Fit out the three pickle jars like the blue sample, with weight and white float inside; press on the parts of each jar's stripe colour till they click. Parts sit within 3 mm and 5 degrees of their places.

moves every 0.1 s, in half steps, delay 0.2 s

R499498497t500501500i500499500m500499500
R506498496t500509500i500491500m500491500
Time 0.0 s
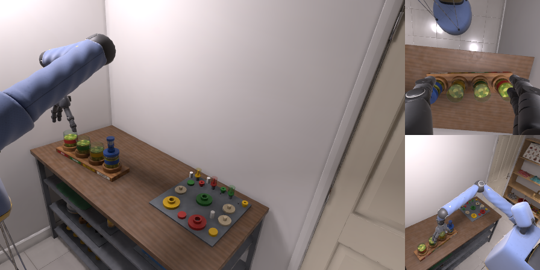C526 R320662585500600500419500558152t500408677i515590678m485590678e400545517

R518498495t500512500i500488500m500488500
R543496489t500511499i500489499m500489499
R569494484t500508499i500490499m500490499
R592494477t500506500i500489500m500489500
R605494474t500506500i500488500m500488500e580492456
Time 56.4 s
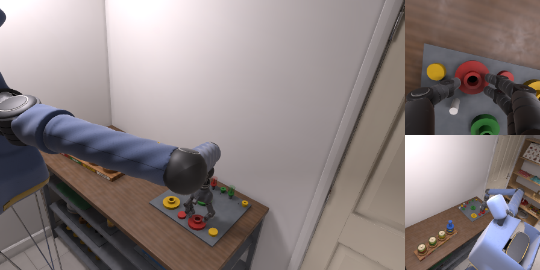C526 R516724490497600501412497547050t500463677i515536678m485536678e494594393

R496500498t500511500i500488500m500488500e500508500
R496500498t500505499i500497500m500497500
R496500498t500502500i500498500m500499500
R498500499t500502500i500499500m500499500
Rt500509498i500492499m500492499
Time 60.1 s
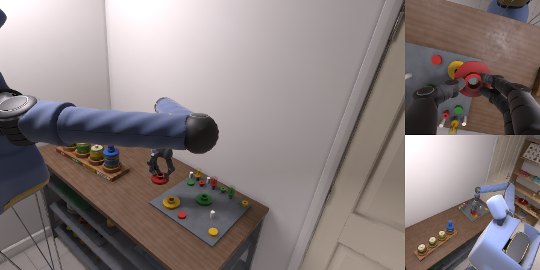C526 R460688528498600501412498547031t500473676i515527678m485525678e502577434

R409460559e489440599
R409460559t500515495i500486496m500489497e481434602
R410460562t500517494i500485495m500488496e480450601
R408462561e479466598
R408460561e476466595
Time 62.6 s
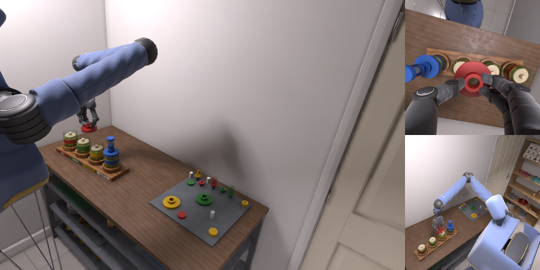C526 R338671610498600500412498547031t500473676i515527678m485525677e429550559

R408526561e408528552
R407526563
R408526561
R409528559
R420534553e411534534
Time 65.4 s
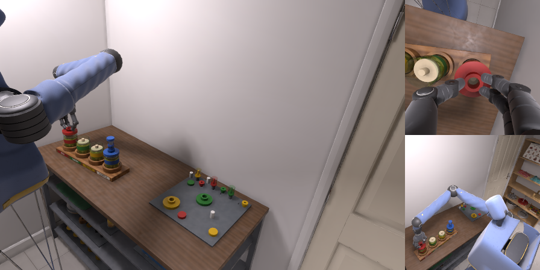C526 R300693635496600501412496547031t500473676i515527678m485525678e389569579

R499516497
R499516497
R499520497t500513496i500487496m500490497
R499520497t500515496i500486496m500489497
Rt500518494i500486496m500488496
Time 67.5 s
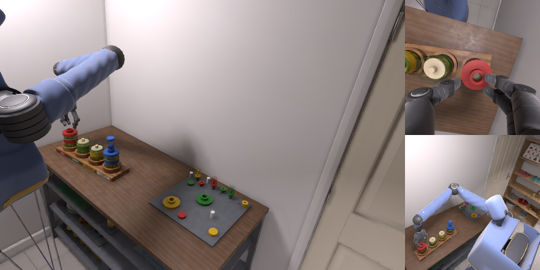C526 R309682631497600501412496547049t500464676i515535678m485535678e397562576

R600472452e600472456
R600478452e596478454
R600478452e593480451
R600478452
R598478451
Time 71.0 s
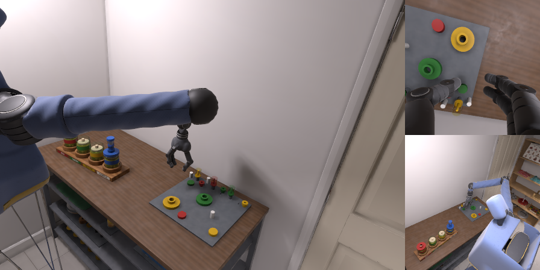C526 R493696548496600501412496547049t500464676i515535678m485535678e501570446

R594532453e505548460
R593536453499500497500e504536469
R591542456e502526481
R580552460
R557558472e503542493
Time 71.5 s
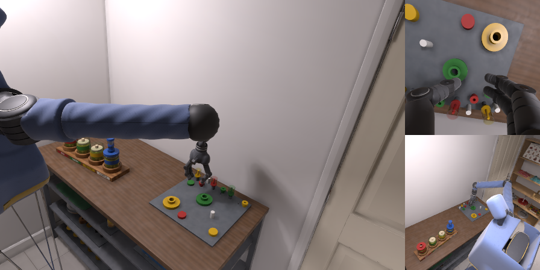C526 R516705537496600501412496547049t500464676i515535678m485535678e502579436

R533558482e503540504
R513544491e502528510
R501524498e501518507
R496510500e501510507
R496504500
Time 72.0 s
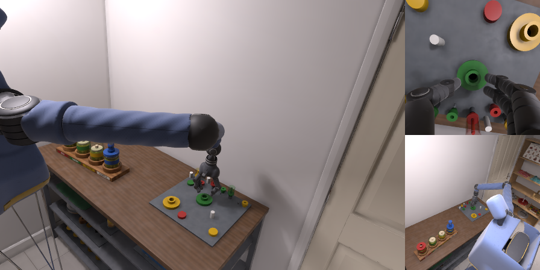C526 R525719533497600501412497547049t500464676i515535678m485535678e503586436

R497498501
hold
hold
hold
hold
hold
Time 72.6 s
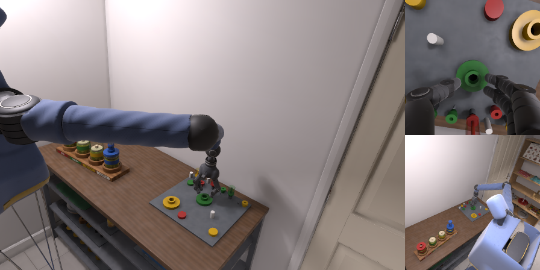C526 R525720533497600501412497547049t500464676i515535678m485535678e503586436

R495494502
hold
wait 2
R496508498
R495518497
R495522497
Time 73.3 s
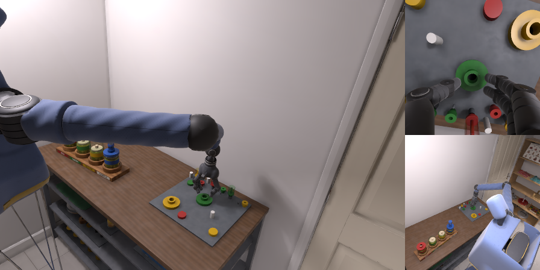C526 R524721533497600501412497547049t500464676i515535678m485535678e503586437

R498518499
R498510499
R496504498t500503500i500496500m500495500
R496500500t500511500i500489500m500489500
R496500498t500504499i500497499m500496499
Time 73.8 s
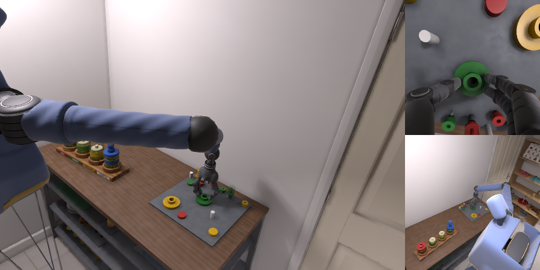C526 R524725533497600501412497547045t500465676i515533678m485533678e503588438

R498500499t500501500i500498500m500497500
R498500499t500501500i500499500m500499500
Rt500509498i500493499m500493498
R496498500t500515496i500488497m500488497
Rt500518494i500486496m500486496
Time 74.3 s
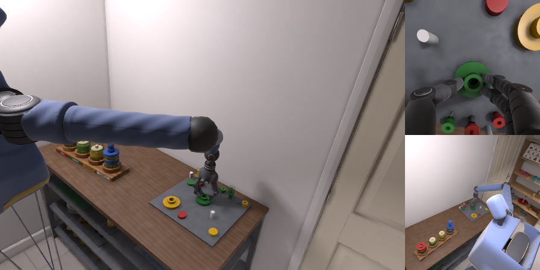C526 R524726533497600501412497547034t500471676i515528678m485527678e503589438

hold
Ri500487496m500486496
hold
R498494499
R498484499m500487496
R496466500
R485440504
R471418511e499474488
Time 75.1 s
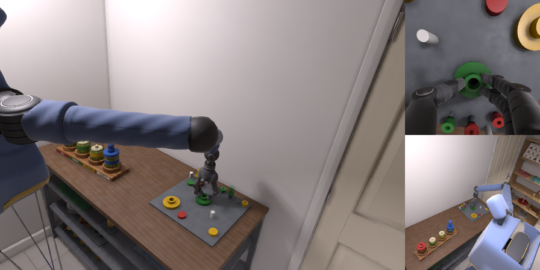C526 R524723534497600501412497547031t500473676i515526677m485526677e503588437

R450408521e498470499
R433412531e498468508
R416424538
R408434541
R401446542
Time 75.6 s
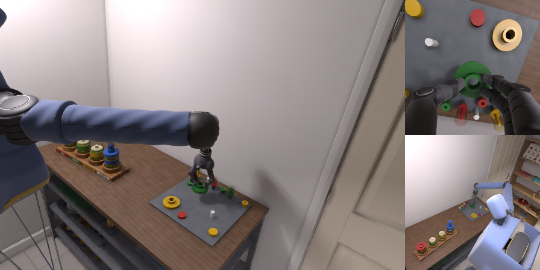C526 R513704538498600502412497547031t500473676i515526677m485526677e502580435

R397452545e499480544
R396458544e499480550
R395458546e498478552
R393462545e496480556
R396462544e495480559
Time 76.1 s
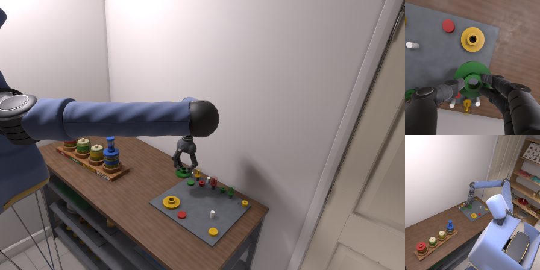C526 R488692549498600501412498547031t500473676i515526677m485526677e502575446

R396462544e493480563
R395460546e488462569
R393462545e482450576
R396462544e480456577
R396462544e479466574
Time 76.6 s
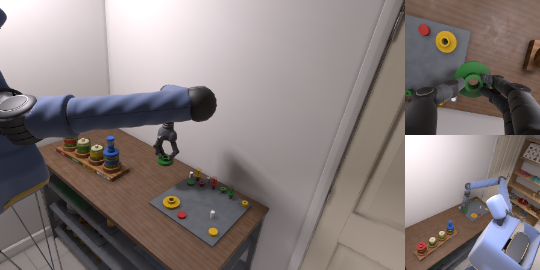C526 R458682562498600501412498547031t500473676i515526677m485526677e498565465

R396462544e476474575
R396460544e473474578
R396460544e467468580
R396462544e455444583
R396462544e451444581
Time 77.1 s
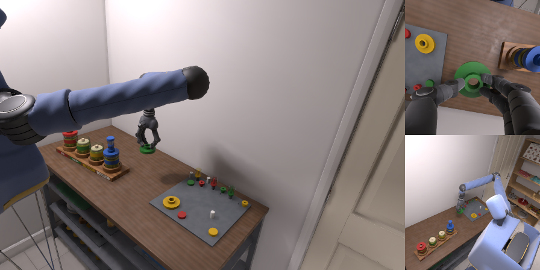C526 R432672573498600501412498547031t500473676i515527677m485526677e491555487

R393464545502500501500e452460579
R393468545e455480578
R393474545e451486581
R393480545e446488583
R392486547e441490585
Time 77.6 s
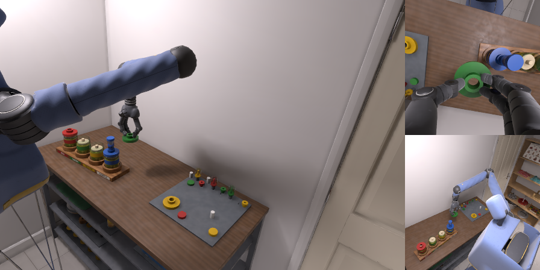C526 R407665584498600501412498547031t500473676i515526677m485526677e477544509

R392490547
R390496546
R391504544e433508583
R391512544e428510583
R393516545e427516581
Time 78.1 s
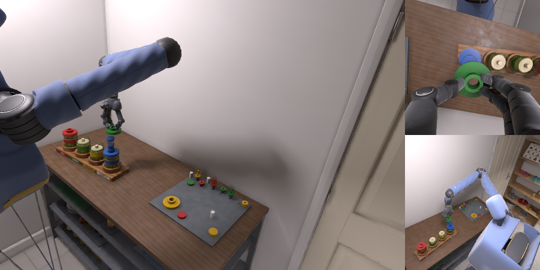C526 R380663596498600501412498547031t500473676i515527677m485526677e459543532

R393522545e426524578
R393528545e421526576
R396532544
R397534542
R399540541
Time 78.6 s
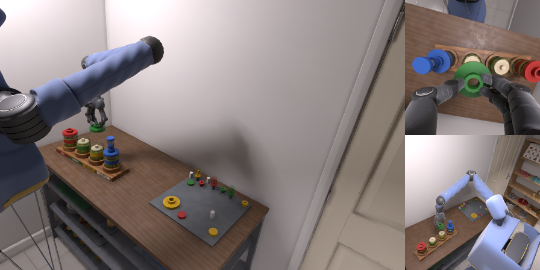C526 R349670609498600501412498547031t500473676i515526677m485526677e437547553

R407550538e419542560
R427558530
R451560519
R477546507
R493530501
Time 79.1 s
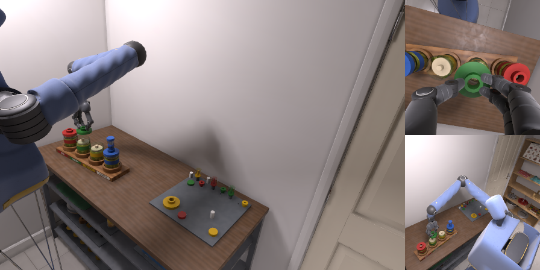C526 R329684618498600501412498547031t500473676i515526677m485526677e419558567

R499514497
R499506497
R498500499
hold
hold
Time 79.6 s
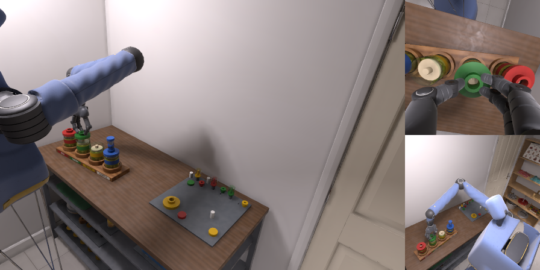C526 R328689618497600501412497547031t500473676i515526677m485526677e418562568

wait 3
R496500498
hold
hold
R498498499
hold
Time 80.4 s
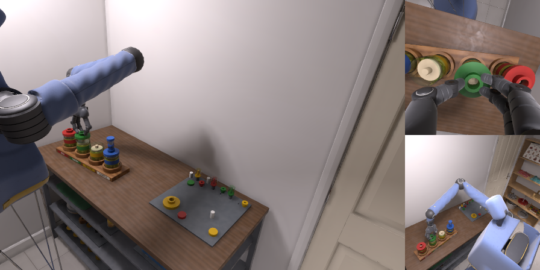C526 R328689618497600501412497547031t500473676i515526677m485526677e418562568

hold
R496502498
R496508498499498502500
R496514498
R498516499
R496514498
R496512498
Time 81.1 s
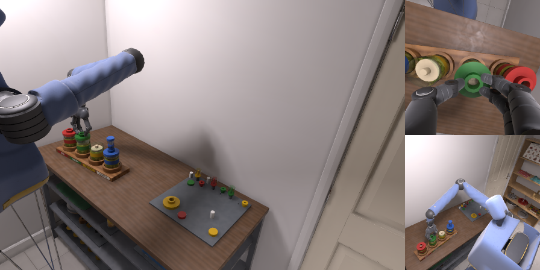C526 R328692618496600501412496547031t500473676i515526677m485526677e419564569

R496514498
R496516498e496510505
R496516498
R496520498
hold
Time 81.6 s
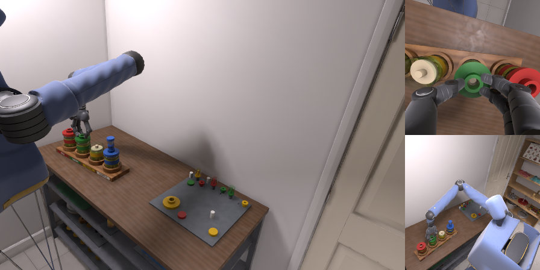C526 R328695618497600501412496547030t500473675i515526677m485526677e418565569

hold
R499508497t500512497i500490498m500490498
R499502497t500504499i500497499m500497499
R499500497t500499500i500501500m500501500
R499498497t500498500i500502500m500502500
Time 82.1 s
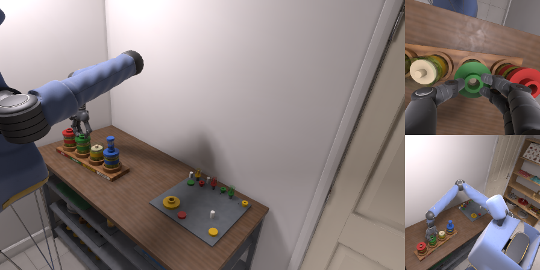C526 R328695618497600501412496547031t500473675i515527677m485526677e418566569

Rt500497500i500503500m500503500
R496494498t500496500i500503500m500503500
R496484498t500495500i500505500m500506500
R499470497t500495501m500506501
R508446493t500496501i500503501
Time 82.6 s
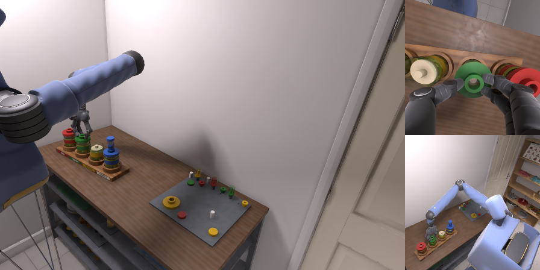C526 R328694618496600501412496547041t500468675i515532677m485531677e419565569

R518426486t500497501i500502501e522452477
R541420473e542442462
R561426458
R577440448
R586452443
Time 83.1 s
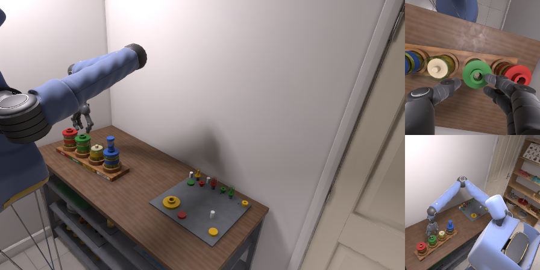C526 R336677613497600502412496547049t500464676i515535678m485535678e428553561

R590464440e582474432
R590468440e579474429
R588472439e578480426
R589476438e578486422
R590480438498502499500e578490417
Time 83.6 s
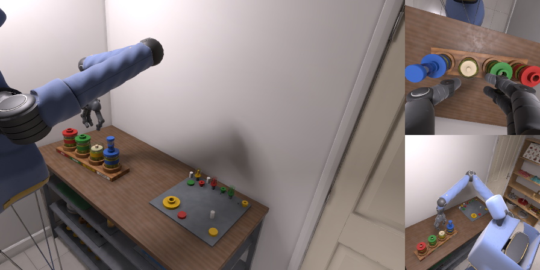C526 R357668599496600502412496546049t500464676i515535678m485535678e450545542

R592486439e575496416
R592492439e574502411
R592498439e570508411
R591506437e566514410
R590512438e563516408
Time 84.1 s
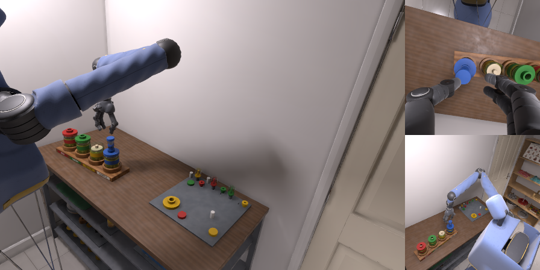C526 R385665582496600502412496547049t500464676i515535678m485535678e470544519

R590518440499500497500
R588522439
R588530439
R587534441e551536405
R584538442e543534408
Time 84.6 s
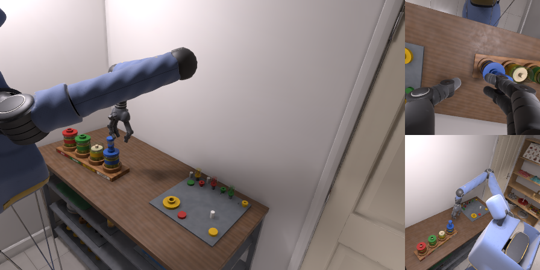C526 R407670568497600501412496547049t500464676i515535678m485535678e486550495

R583542444e541538407
R583544444e538542405
R583542444e535546401
R582542441e528544403
R584542442e523542403
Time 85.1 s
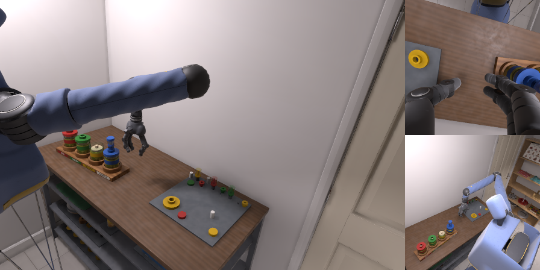C526 R430681553497600501412496547049t500464676i515535678m485535678e496560470

R584542442e519542403
R584542442e513540405
R583542444
R583542444
R582544443
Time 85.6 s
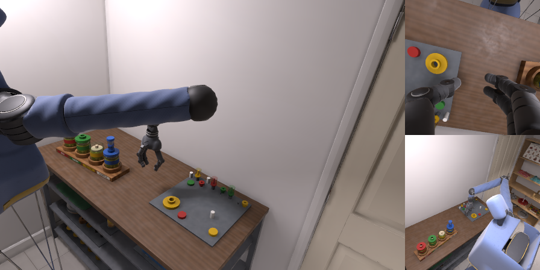C526 R453693539496600501412496547049t500464676i515535678m485535678e501570445

R582546443e500538420
R577554448e498532433
R568562452e497534450
R549566466e499546464
R528562478e499556478
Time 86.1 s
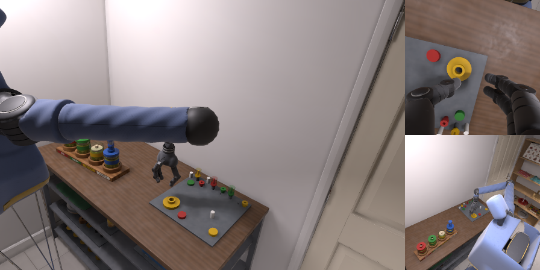C526 R476708524496600501412496547049t500464676i515535678m485535678e501580426

R511546490e501544489
R500526496e500528496
R497508501e499516502
R496504500
R497500501501500498500
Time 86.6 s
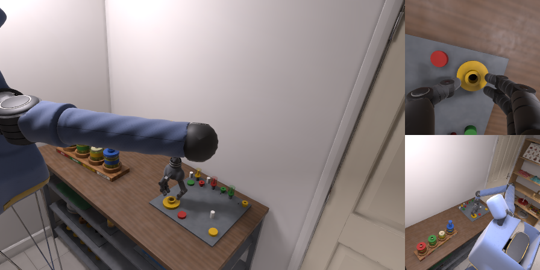C526 R481719521497600501412497547049t500464676i515535678m485535678e501589423

R498498499
hold
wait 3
R496496500
hold
hold
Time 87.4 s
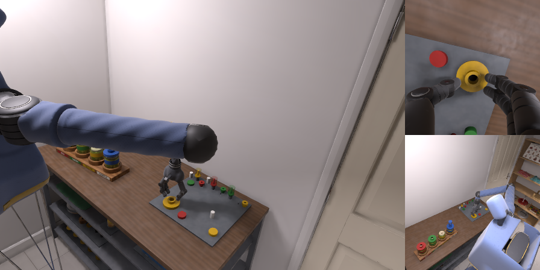C526 R481719521498600501412497547049t500464676i515535678m485535678e501589423

hold
R497506501
R497518501
R497522501
R497520501
R496512498
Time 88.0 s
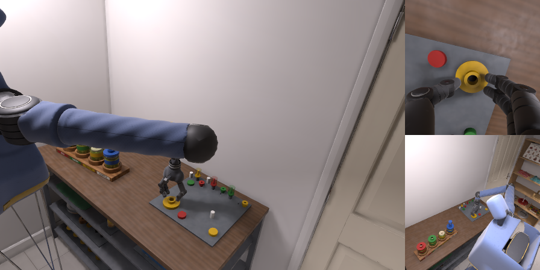C526 R480722522497600501412497547049t500464676i515535678m485535678e502590425

R496506498t500504500i500496500m500495500
Rt500511500i500489500m500489500
R497500501t500505499i500496499m500496499
R497500501t500502500i500498500m500497500
R496500498t500502500i500498500m500498500
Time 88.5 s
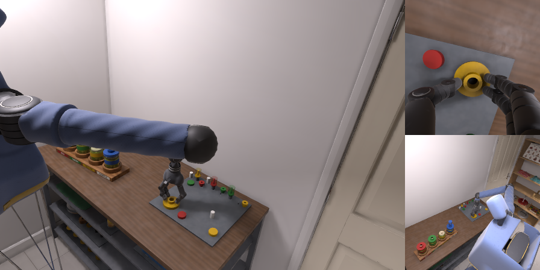C526 R480725522498600501412497547035t500471676i515529678m485528678e502591426

R496500498t500509498i500492498m500492498
Rt500516495i500487496m500487496
Rt500518494i500486496m500486496
R498498499
Ri500486496m500486496
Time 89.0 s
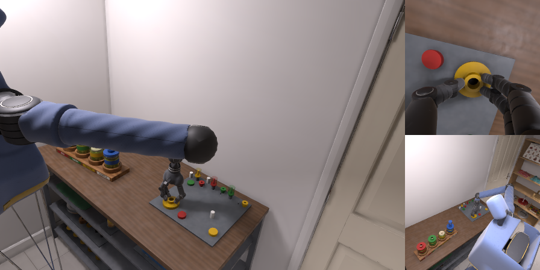C526 R480726522498600501412497547031t500473676i515527677m485526678e502591426

hold
R497496501
R496486500
R493470501
R480446510
R466430522e500478513
R446424535e503470532
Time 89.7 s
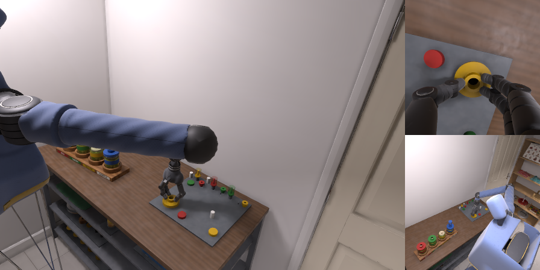C526 R479721522497600502412497547031t500473676i515527677m485526678e502590425

R431426545e504470548
R419432551e504472563
R416438553e503472570
R416440553e500470575
R416442552e498470576
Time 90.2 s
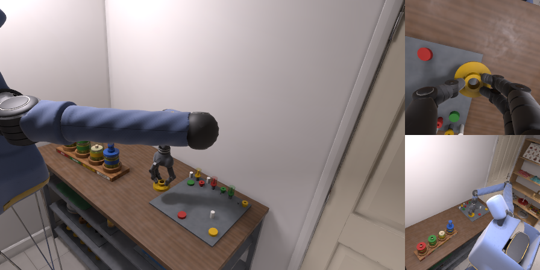C526 R460702535498600502412498547031t500473676i515527677m485526678e502582439

R416440553e495468582
R416442553e492466583
R414442553e487460584
R416442553e477436588
R416440553e473432587
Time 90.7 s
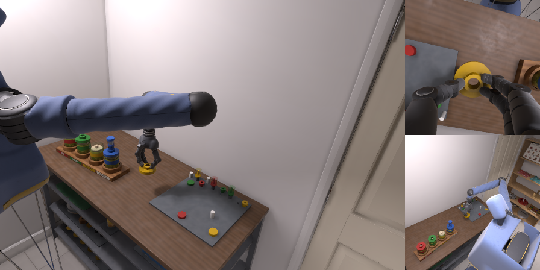C526 R440688547498600501412498547031t500473676i515527677m485526678e500572462

R416440553e470444583
R416442552e474460576
R416444552e468464578
R414446553e458444582
R410450555e446428583
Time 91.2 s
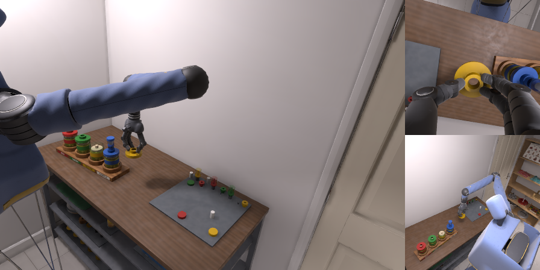C526 R419674561498600501412498547031t500473676i515527677m485526678e491556486

R409454557e445440580
R408460556e448462579
R408466556e449478580
R408472561e447484581
R406482560e441490585
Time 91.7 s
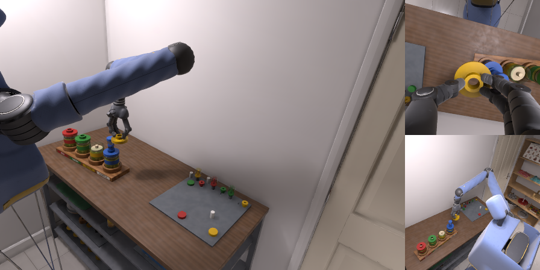C526 R393663577498600501412498547031t500473676i515527677m485526678e475542509

R404490559e439496584
R402502558e439504584
R404514559e437514583
R410532555e438526581
R417548550e442538577
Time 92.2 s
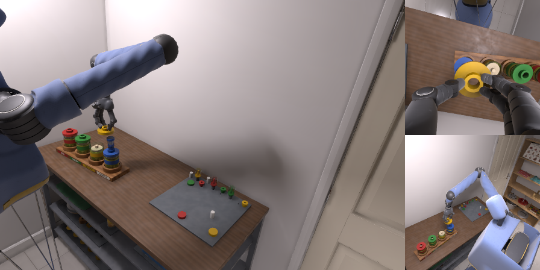C526 R369663593498600500412498547031t500473676i515527677m485526678e457540533

R432570541e455554569
R448584531e463564560
R470586517e481562542
R486574507e493554525
R494548499e504538511
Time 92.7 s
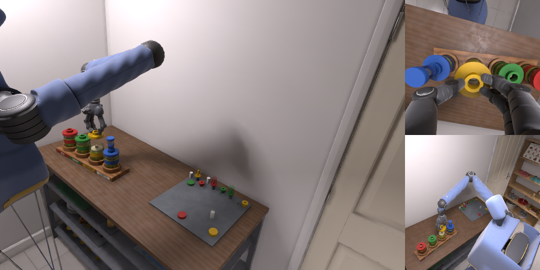C526 R356683602498600500412498547031t500473676i515527677m485526678e444553550

R497528496e504526506
R498512499e506514501
R498506499e504510500
Re505506498
hold
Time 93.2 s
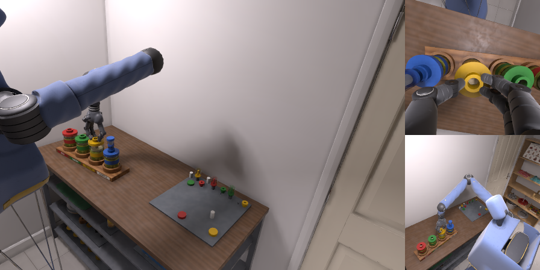C526 R355689601498600501412497547031t500473676i515527677m485526678e443558553

R496498498
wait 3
R498504499
R498510499
R496514498
R496514498
R496514498
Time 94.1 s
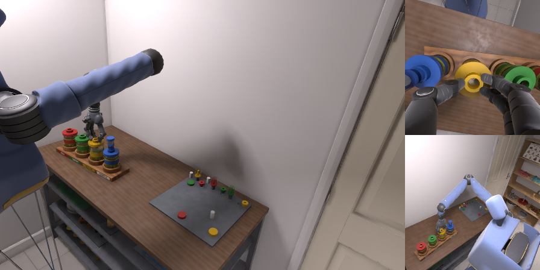C526 R355691601498600501412497547031t500473676i515527677m485526678e444560553

R498512499
R498514499
R496514498
R496516498
R496520498e500514504
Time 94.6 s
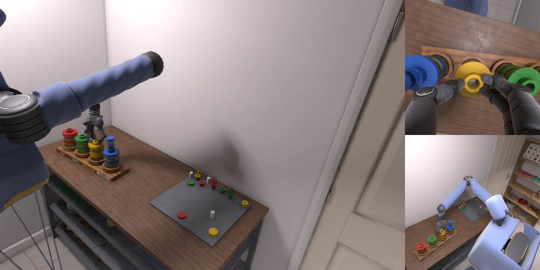C526 R355695601498600501412497547031t500473676i515526677m485526677e444563554

R498520499e501512503
hold
hold
hold
R498510499t500513496i500490498m500490498
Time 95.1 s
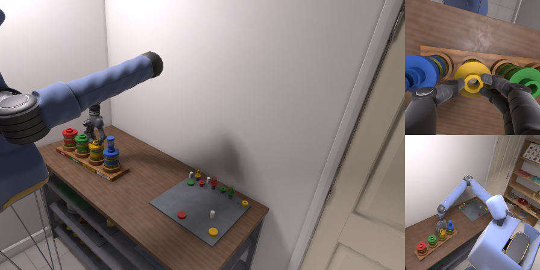C526 R355695601498600501412497547030t500473675i515526677m485525677e443563554

R498502499t500504499i500497499m500497499
R498500499t500499500i500501500m500501500
R498500499t500498500i500502500m500502500
R498498499t500497500i500503500m500503500
R498494499t500496500i500504500m500504500
R496484498t500495500i500505500m500506500
